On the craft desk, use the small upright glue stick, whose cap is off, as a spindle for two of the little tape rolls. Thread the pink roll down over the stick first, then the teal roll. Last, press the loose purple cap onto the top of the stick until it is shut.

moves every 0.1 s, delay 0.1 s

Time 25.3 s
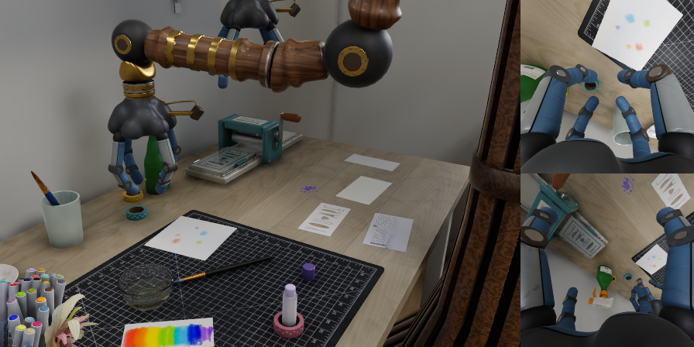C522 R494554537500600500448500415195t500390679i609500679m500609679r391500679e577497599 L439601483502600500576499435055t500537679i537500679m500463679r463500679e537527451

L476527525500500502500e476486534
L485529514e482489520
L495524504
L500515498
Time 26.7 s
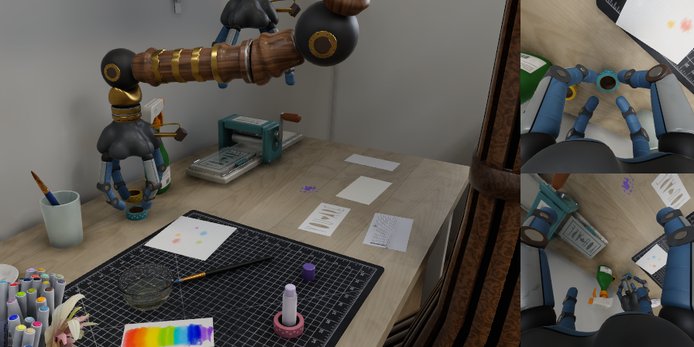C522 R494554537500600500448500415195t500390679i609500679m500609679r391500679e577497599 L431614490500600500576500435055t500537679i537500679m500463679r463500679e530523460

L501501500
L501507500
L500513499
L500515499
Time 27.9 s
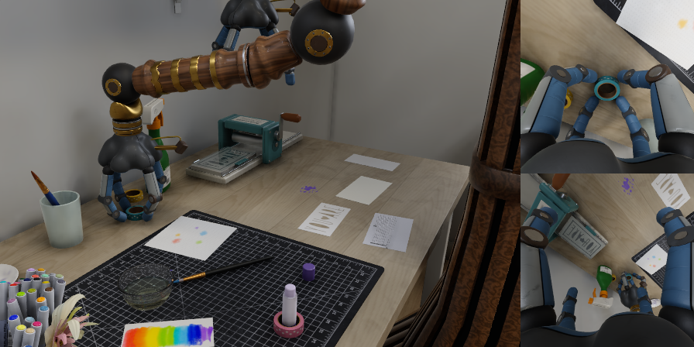C522 R494554537500600500448500415195t500390679i609500679m500609679r391500679e577497599 L431621490500600500576500435053t500536679i536500679m500464679r463500679e528522461

Lt500495500i495500500m500505500r505500500
Lt500495500i495500500m500505500r504500500
Li495500500m500505500
Lt500497498i495500497m500506497r506500497
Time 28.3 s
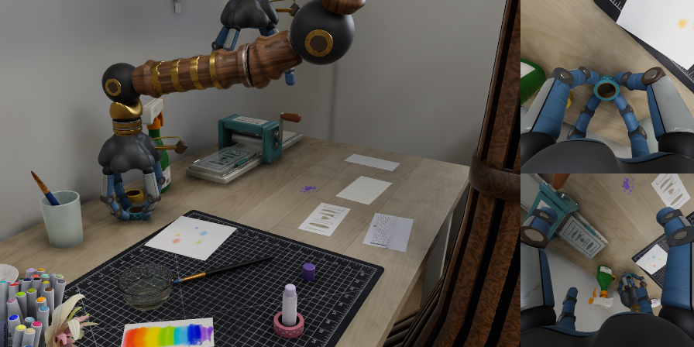C522 R494554537500600500448500415195t500390679i609500679m500609679r391500679e577497599 L431621490500600500576500435043t500531679i532500679m500468679r470500679e528522461

Lt500492496i488500494m500512494r513500494
L501498500t500490494i485500492m501516492r516500492
L501490500t500489494i484499492r516500492
L502480498t500489495
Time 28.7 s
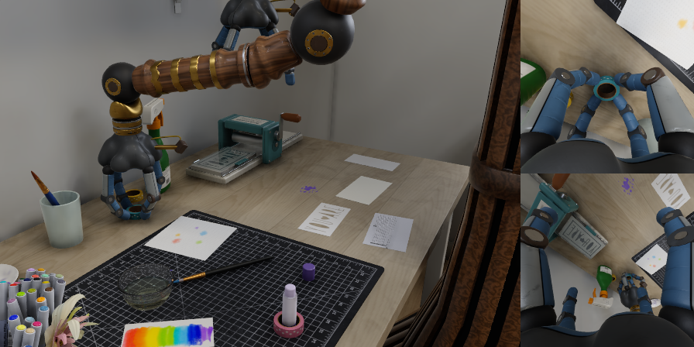C522 R494554537500600500448500415195t500390679i609500679m500609679r391500679e577497599 L431620490500600500576500435040t500530678i530501678m500470678r472500678e528522461

L506467493m500516492
L512458487
L520461477
L527470468
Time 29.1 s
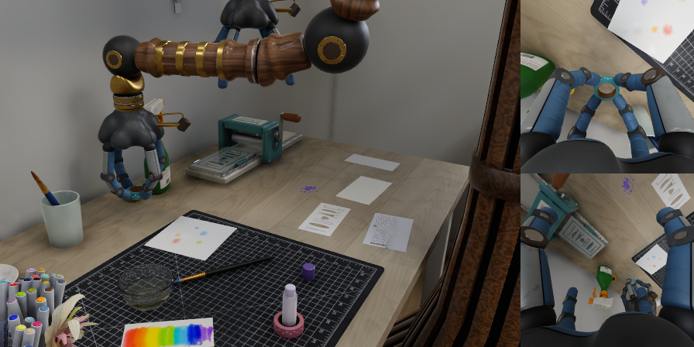C522 R494554537500600500448500415195t500390679i609500679m500609679r391500679e577497599 L436604485499600500576501435040t500530678i530500678m500470678r472500678e536527452

L532481462
L535489459
L536494458
L536496457
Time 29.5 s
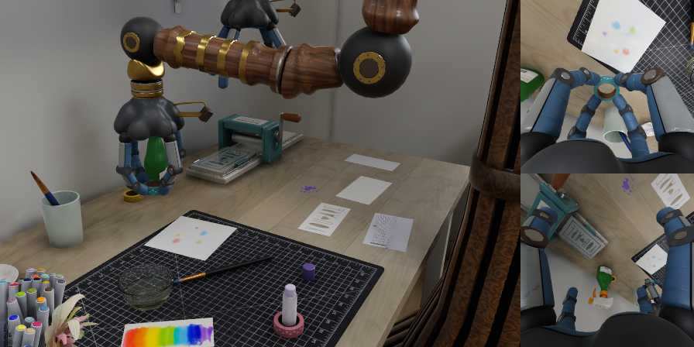C522 R494554537500600500448500415195t500390679i609500679m500609679r391500679e577497599 L451597468499600500576501435040t500530678i530500678m500470678r472500678e548531427

L536497457e519497436
L536497458e519492436
L536496458
L537496457
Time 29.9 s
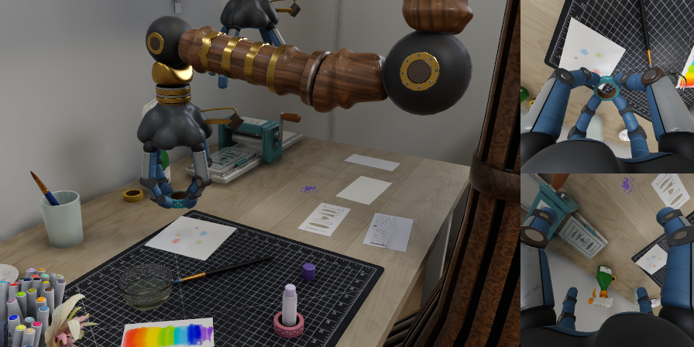C522 R494554537500600500448500415195t500390679i609500679m500609679r391500679e577497599 L466596450499600500576501435040t500530678i530500678m500470678r472500678e558527398

L537496458
L536496458
L537496458
L537496459e531475461
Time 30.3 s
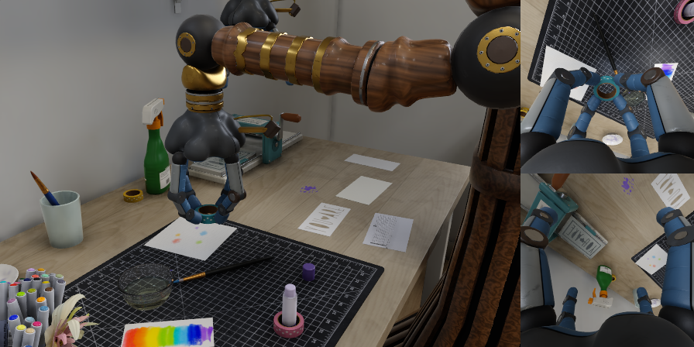C522 R494554537500600500448500415195t500390679i609500679m500609679r391500679e577497599 L482594431499600500576501435040t500530678i530500678m500470678r472500678e572518377

L536496459e532473464
L536495458e534472468
L537496459e535470472
L536497460e535468476
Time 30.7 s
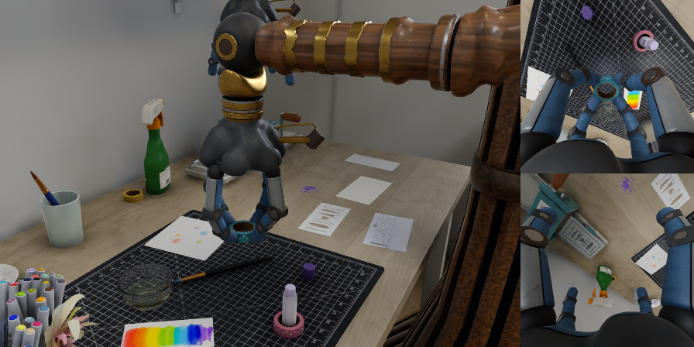C522 R494554537500600500448500415195t500390679i609500679m500609679r391500679e577497599 L498592413500600500576500435040t500530678i530500678m500470678r472500678e588505362

L535500461e534468480
L532504464e530471484
L523509475
L513512487m501516493r515501493
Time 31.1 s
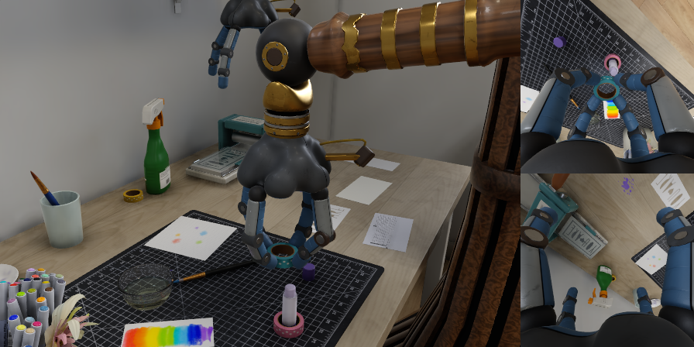C522 R494554537500600500448500415195t500390679i609500679m500609679r391500679e577497599 L511594398500600500576500435040t500530678i530500678m500470678r472500678e601493355

L505508495
hold
hold
hold
